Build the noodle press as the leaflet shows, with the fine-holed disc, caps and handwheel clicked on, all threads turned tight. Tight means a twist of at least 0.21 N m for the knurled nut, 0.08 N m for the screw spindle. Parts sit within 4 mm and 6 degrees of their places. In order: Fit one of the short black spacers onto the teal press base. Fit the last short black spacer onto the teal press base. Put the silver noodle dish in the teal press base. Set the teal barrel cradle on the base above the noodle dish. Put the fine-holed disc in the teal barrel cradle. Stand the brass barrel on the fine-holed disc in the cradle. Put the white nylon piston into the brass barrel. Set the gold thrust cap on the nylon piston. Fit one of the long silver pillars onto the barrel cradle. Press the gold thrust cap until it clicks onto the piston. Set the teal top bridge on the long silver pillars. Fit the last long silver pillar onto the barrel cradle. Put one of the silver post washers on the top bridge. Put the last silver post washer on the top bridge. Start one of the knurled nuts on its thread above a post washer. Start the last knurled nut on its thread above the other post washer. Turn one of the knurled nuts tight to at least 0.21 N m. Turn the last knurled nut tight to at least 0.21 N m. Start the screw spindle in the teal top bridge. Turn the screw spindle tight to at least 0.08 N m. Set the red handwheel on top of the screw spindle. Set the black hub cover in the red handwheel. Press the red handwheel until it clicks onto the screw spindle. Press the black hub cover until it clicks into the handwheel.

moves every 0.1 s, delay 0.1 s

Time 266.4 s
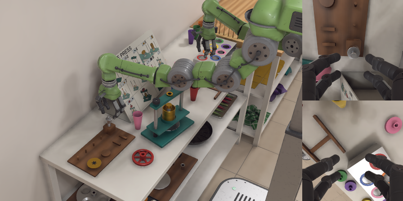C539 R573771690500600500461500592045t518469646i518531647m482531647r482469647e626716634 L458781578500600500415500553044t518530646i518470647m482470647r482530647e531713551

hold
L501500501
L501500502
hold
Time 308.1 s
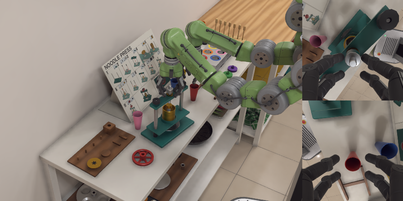C539 R550771631500600500432500574045t518469646i518531647m482531647r482469647e619717596 L521752576500600500600500496028t518521647i518478647m482478646r482522646e575717528

Lt500500499i500500499m500505500r500495500
Lt500495498i500506498m500502499r500498499
Re499501501 L500500499500503500500t500491497i500512496m500508497r500492497e500496499
L497500500500523500500t500487496i500518494m500512495r500488495
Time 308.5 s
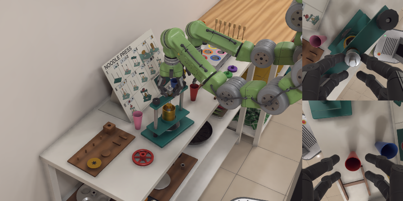C539 R550771631500600500432500574045t518469646i518531647m482531647r482469647e619717596 L521752576500600500600500496025t518520647i518479647m482485646r482515646e575717528

L494500500500545500500
L493500502501556500500
L494500504501557500500
L495500505500558500500
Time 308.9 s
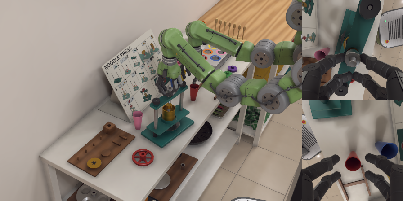C539 R550771631500600500432500574045t518469646i518531647m482531647r482469647e618717596 L519752576500600500584500446023t518519647i518480647m482494643r482507643e574714529

L497500506500558501500
L499500507500558501500
L500500508500558500500
L502500508500558500500
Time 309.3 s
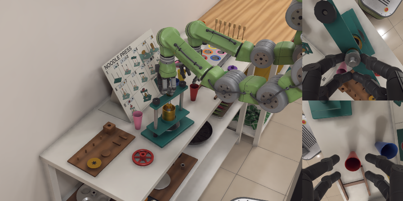C539 R550771631500600500432500574045t518469646i518531647m482531647r482469647e619717596 L517752579500600500517500401023t518519647i518480647m482494643r482507643e573710530

L504500507500558500500
L506500506500558500500
L508500505500558500500
L509500503501558500500
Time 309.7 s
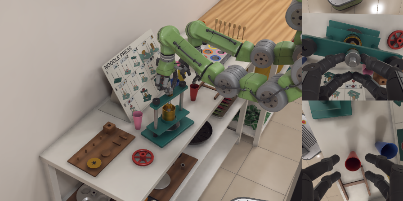C539 R550771631500600500432500574045t518469646i518531647m482531647r482469647e619717596 L517753583500600499438500422023t518519647i518480647m482494643r482507643e573706532

L510500502501558500500
L510500500500558500500
L510500498500559500500
L510500496500559500500
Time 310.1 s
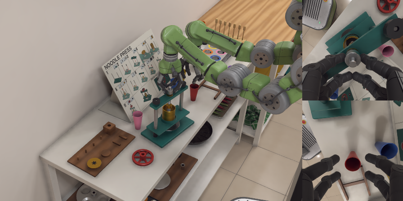C539 R550771631500600500432500574045t518469646i518531647m482531647r482469647e619717596 L521753585500600500400500494023t518519647i518481647m482494643r482507643e576705532

L509500494500558500500
L508500493500558500500
L507500492500558500500
L505500490500558500500
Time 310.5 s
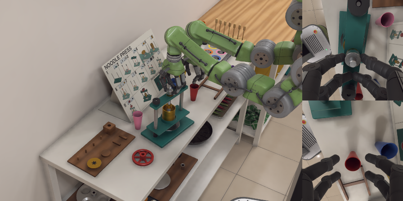C539 R550771631500600500432500574045t518469646i518531647m482531647r482469647e619717596 L524754584500600500429500570023t518519647i518481647m482494643r482507643e579704530

L504500489500558500500
L502499489500558500500
L500499490500558500500
L498499490500558500500
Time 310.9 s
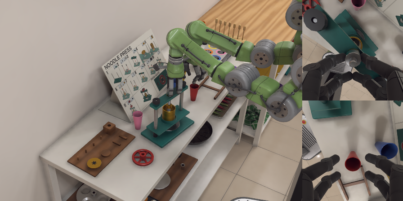C539 R550771631500600500432500574045t518469646i518531647m482531647r482469647e619717596 L525754580500600500505500600022t519519647i518481647m482494643r482507643e581702527

L498499491500555500500
L499499493500535500500
L500499496500514500500
hold
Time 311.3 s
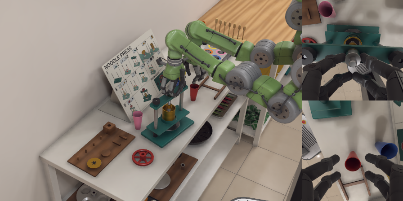C539 R550771631500600500432500574045t518469646i518531647m482531647r482469647e619717596 L524754577500600500569500573022t519519647i518481647m482494643r482507643e581698525

hold
L501500499500496500500t499490496i500512496m500503499r500498499
L502500499500493500500t500497499i500504499m500501500r500499500
L502499499500494501500t500501500i500499500m500499500r500501500
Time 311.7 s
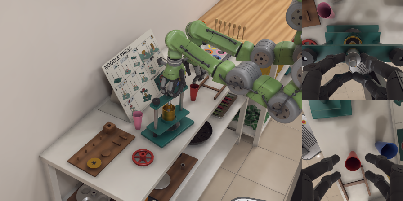C539 R550771631500600500432500574045t518469646i518531647m482531647r482469647e618717596 L524754577500600500569500572022t519519647i518481647m482494643r482507643e581698525

Lt500501500i500499500m500499500r500501500
Lt500502500i500498500m500498500r500502500
Lt500502500i500498500m500497500r500503500
Lt500504500i500495500m500492501r500508501
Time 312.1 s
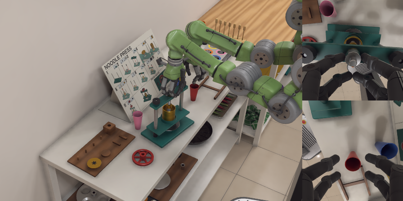C539 R550771631500600500432500574045t518469646i518531647m482531647r482469647e618717596 L525754577500600500565500576027t519522648i518479647m482492643r482508643e582699525

Lt500502499i500497499m500489502r500511502
Lt500500499i500500499m500490502r500510502
L501498499i500501500m500492502r500508502
L501489499t499505500i500495501m500489502r500511502
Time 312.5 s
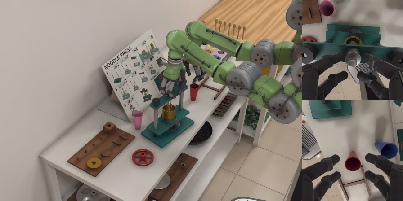C539 R550771631500600500432500574045t518469646i518531647m482531647r482469647e618717596 L525754577500600500565500576032t519524647i518476646m482482645r482518645e582699525

L500478498500499500500i500495500m500491501
L496469497500492499500
L491468494500482499500
L483472491500469499500i500499500
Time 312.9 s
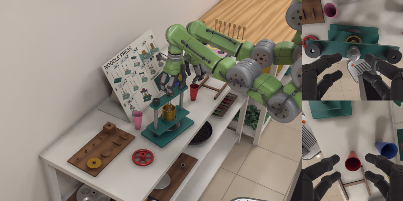C539 R550771631500600500432500574045t518469646i518531647m482531647r482469647e618717596 L524746577500600500562500578041t518529647i518472647m482472647r482528647e581695525

L478480488499459498500
L474487486499452498500
L473493485500451498500
L473499483500451498500
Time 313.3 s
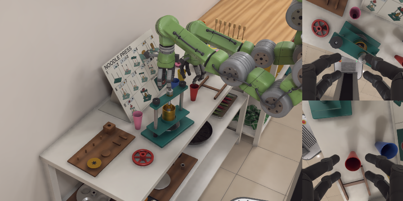C539 R550771631500600500432500574045t518469646i518531647m482531647r482469647e618717596 L515737573502600500512500599042t518529647i518472646m482471646r482529647e573690526

L473502482501451498500
L474506481501450498500
L474509479502450499500
L475514478502450499500
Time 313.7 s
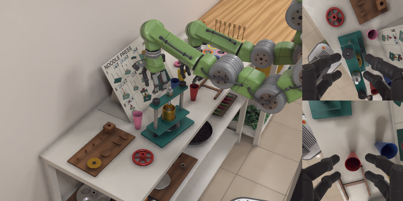C539 R550771631500600500432500574045t518469646i518531647m482531647r482469647e619717596 L503738566505600503443500583042t518529647i518472646m482471646r482529647e564692524

L477519477502450499500
L480525475502450499500
L483530475503450500500
L488535475503450501500
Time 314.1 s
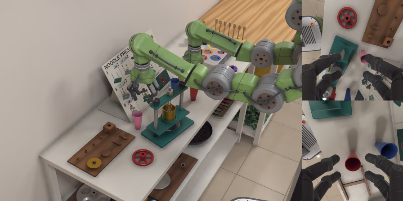C539 R550771631500600500432500574045t518469646i518531647m482531647r482469647e619717596 L493746557503600509403501525042t518529647i518472646m482471646r482529647e559700518

L492538475502450501500
L496541475502450501500
L498543476502450502500
L501546477502450502500
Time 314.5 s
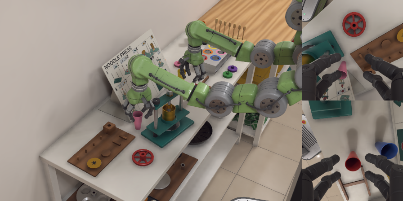C539 R550771631500600500432500574045t518469646i518531647m482531647r482469647e619717596 L488762547495599511411500455042t518529647i518472646m482471646r482529647e562713511

L503547477502450502500
L504547478501452502500
L505545480500456502500
L505536485500466502500
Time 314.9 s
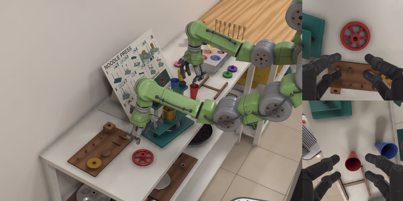C539 R550771631500600500432500574045t518469646i518531647m482531647r482469647e619717596 L488782538486599506462500408042t518529647i518472646m482471646r482529647e570725507

L504525490500478502500
L502513495500489501500
hold
hold
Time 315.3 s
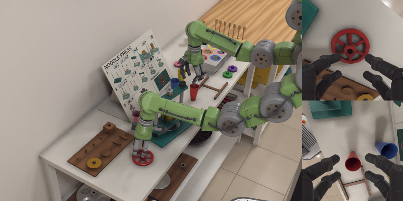C539 R550771631500600500432500574045t518469646i518531647m482531647r482469647e619717596 L489794533483599500497500400042t518529647i518472646m482471646r482529647e573729506

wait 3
L501499500
hold
hold
L501499500
hold
Re498504501 L501501500e499507500
L500509502
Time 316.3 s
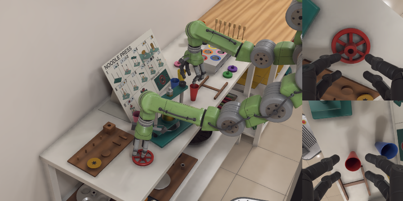C539 R550771631500600500432500574045t518469646i518531647m482531647r482469647e619717596 L489794534483598500497500400042t518529647i518472646m482471646r482529647e573728506

L500518504
L500517503
L502516500501500500500
L501508499
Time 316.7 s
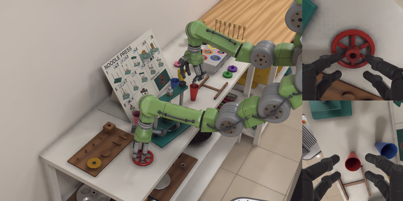C539 R550771631500600500432500573045t518469646i518531647m482531647r482469647e618718596 L489800535483599500497499400042t518529647i518472646m482471646r482529647e572730507

hold
hold
hold
Lt500497500i500503500m500503500r500497500
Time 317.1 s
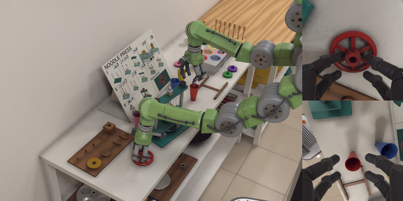C539 R550771631500600500432500574045t518469646i518531647m482531647r482469647e618718596 L489802535483599501497500400042t518529647i518472646m482471646r482529647e572730507

Lt500491500i500508500m500508500r500491500
Lt500487500i500512500m500512500r500488500
Lt500488500i500512500m500512500r500488500
Lt500497499i500504499m500504499r500496499
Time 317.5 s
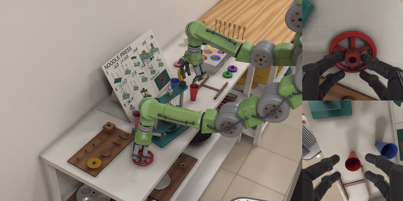C539 R550771631500600500432500574045t518469646i518531647m482531647r482469647e618718596 L489802535483599501497500400025t518520647i518479647m482480647r482520647e572730507

Lt500496497i500509496m500505497r500494497
Lt500492496i500513494m500508496r500492496
Lm500507497
Lt500489497i500513496m500507498r500493498
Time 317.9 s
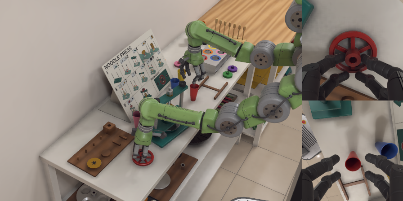C539 R550771631500600500432500574045t518469646i518531647m482531647r482469647e618718596 L489802535483599501497500400023t518520647i518481646m482488643r482511644e572730507

hold
Lr500498499
Lm500501500
R502499501500502500500 L501498500
R508499508501509499500 L501492500
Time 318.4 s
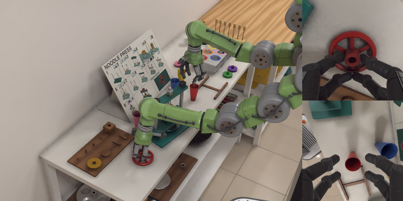C539 R550771631500600500432500574045t518469646i518531647m482531647r482469647e618718596 L489802535483598501497500400023t518519647i518480646m482492642r482507642e572730507

R515499518501519498500 L500483500
R523500530502531497500 L500470501
R529499540502541497500 L499457505
R533500546502546496500 L496448512500501500500
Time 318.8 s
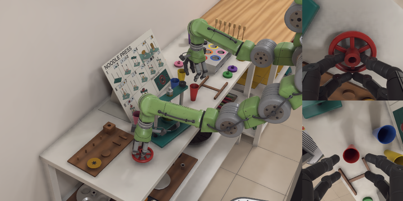C539 R555771638503600501453500588045t518469646i518531647m482531647r482469647e619716598 L489796535483598501497501400023t518519647i518480646m482492643r482507642e572730506

R534499548501548495500 L493443518
R534499548500549494500 L491443524499501500500
R533499547499548494500e495490530 L491445529499502500500
R532499545499546495500 L492445532
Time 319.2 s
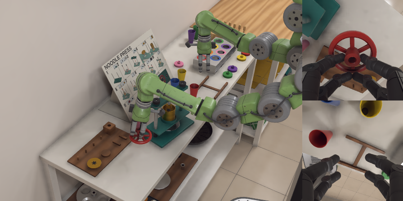C539 R569771658510600497520501598045t518469646i518531647m482531647r482469647e619712606 L486774542482598501496500400023t518519647i518480646m482492643r482507642e568723511

R530499542499543496500 L494447533500501499500
R525498532499533497500 L497448535500501499500
R517498521499522498500 L501450536
R509498509500511499500e499500510 L504452536501501500500
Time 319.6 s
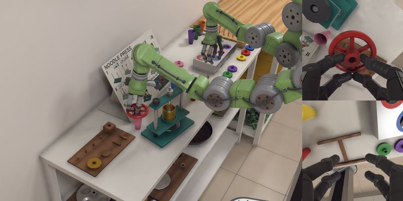C539 R581772675511599487572501569045t518469646i518531647m482531647r482469647e618707619 L483752556483599501494500400023t518519647i518480646m482492643r482507642e560709520

R503499502501504500500 L506457533501501500500
R501499498 L505466526
L504476518
L503488509
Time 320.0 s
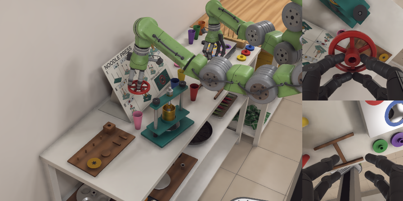C539 R583771678510598486579500561045t518469646i518531647m482531647r482469647e619707621 L485735571483598501493500400023t518519647i518480646m482492643r482507642e558695529

hold
hold
hold
hold
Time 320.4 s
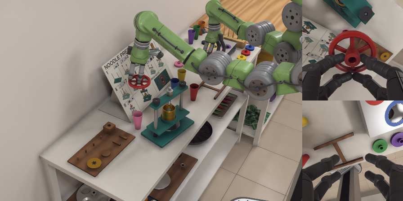C539 R583772678511598486579500562045t518469646i518531647m482531647r482469647e619707621 L485732574483599501493500400023t518519647i518480646m482492643r482507642e557692531

hold
L502499497
R500499498
hold
hold
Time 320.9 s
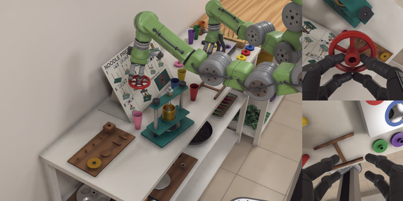C539 R583772678511598486579500562045t518469646i518531647m482531647r482469647e619707621 L485732573483599502493500400023t518519647i518480646m482492643r482507642e557693531

hold
L502499498 B499499501
B497494503
B495488505
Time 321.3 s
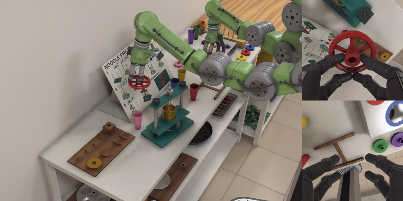C539 R583772678511598486579500562045t518469646i518531647m482531647r482469647e619707621 L485732573483599502493500400023t518519647i518480646m482492643r482507642e558693531

B492481508
B489474511
B486467515
B485462517
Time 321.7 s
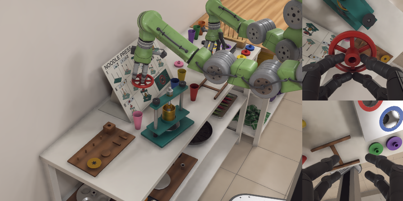C539 R584771683511599487577500564045t518469646i518531647m482531647r482469647e621707627 L489732576483599501495501400023t518519647i518480646m482492643r482507642e562693535

B483457519
B481452521
B479448523
B478446524
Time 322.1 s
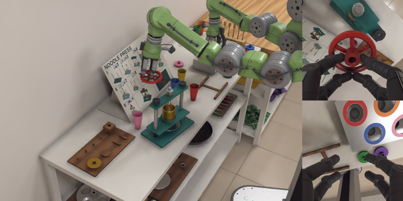C539 R587771696512599487573500568045t518469646i518531647m482531647r482469647e627707641 L498732584483599500501500400023t518519647i518480646m482492643r482507642e573693546

B477443525
B476440526
B476439527
R501499499 B476439527
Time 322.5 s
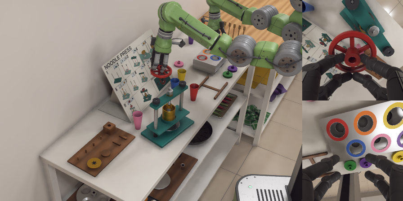C539 R589771713513599488568500573045t518469646i518531647m482531647r482469647e632707660 L509732594483599499509500400023t518519647i518480646m482492643r482507642e586693562

B476439527
B476440526
B477442526
B478445524
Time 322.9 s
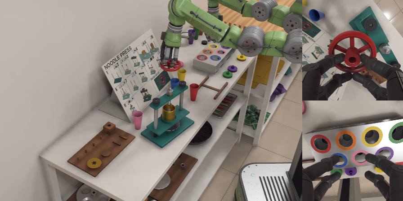C539 R590772731514598489562500578045t518469646i518531647m482531647r482469647e637707681 L519732606483599497516500401023t518519647i518480646m482492643r482507642e598693579

B479449523
B480453521
B482457519
B485462516
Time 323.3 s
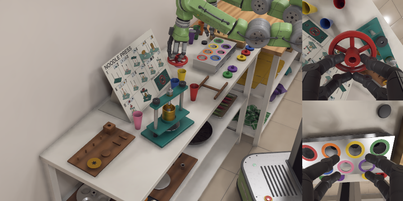C539 R590772745514598490557500582045t518469646i518531647m482531647r482469647e640707699 L527732616483599496523500403023t518519647i518480646m482492643r482507642e608693595

B487468514
B490475512
B492481509
B495487506
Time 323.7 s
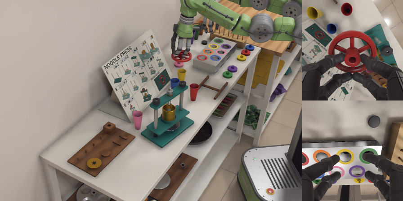C539 R589772754515598490553500584045t518469646i518531647m482531647r482469647e641707711 L532732623483599495527500404023t518519647i518480646m482492643r482507642e614693606

hold
hold
hold
hold
